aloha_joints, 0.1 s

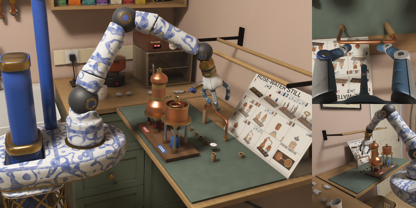R joints -23 28 -39 96 37 44 -93, 625 -34 158, 40 6 -91, 44 86 26, 70, tips 0 -43 147, 37 21 147, -37 22 147. Torso joints 540. Base. Camera -116 -1215 708, 33 86 -38, 94 -35 3
[-0.405, 0.489, -0.684, 1.675, 0.647, 0.760, -1.615, 0.49, 0.000, -0.043, 0.147, 0.037, 0.021, 0.147, -0.037, 0.022, 0.147, 0.540, 0.000, 0.000, 0.000]

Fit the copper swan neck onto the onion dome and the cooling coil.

[-0.376, 0.503, -0.652, 1.693, 0.684, 0.725, -1.657, 0.49, 0.000, -0.043, 0.147, 0.037, 0.022, 0.147, -0.038, 0.022, 0.147, 0.540, 0.000, 0.000, 0.000]
